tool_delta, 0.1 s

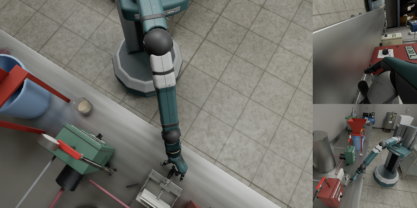R 74 982 -71, -38 80 -46, 75 -1 -66, 64, tips 15 -11 123, 21 102 125, 2 34 66. Camera 1637, 0 97 26, 100 0 0

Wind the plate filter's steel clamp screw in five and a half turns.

R497500469499500498503t500500500i500502499m503504502
